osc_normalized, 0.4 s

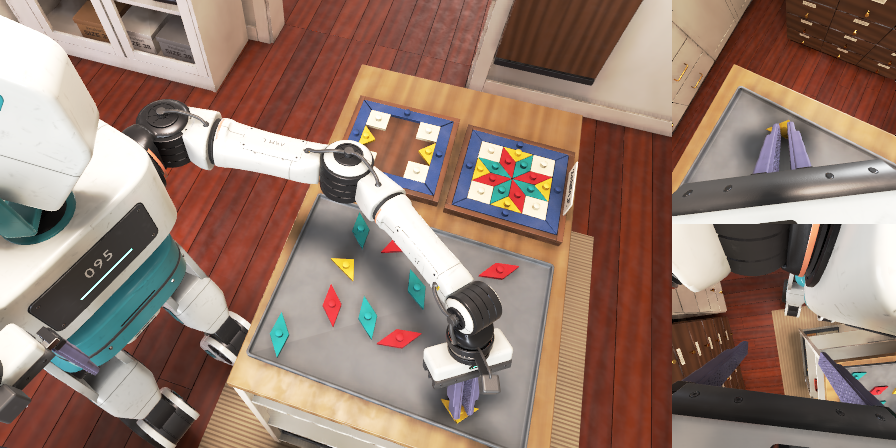R 213 -181 226, 0 0 -100, 0 100 0, 128. L 695 191 30, 28 -24 -93, -64 -76 0, 13. Base. Camera 599 -67 936, -28 42 -86, 83 56 1

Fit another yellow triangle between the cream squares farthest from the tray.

[0.000, 0.000, 0.000, 0.000, 0.000, 0.000, -1.00, -0.074, 0.096, 0.217, 0.000, 0.000, 0.000, 0.86, 0.000, 0.000, 0.000]
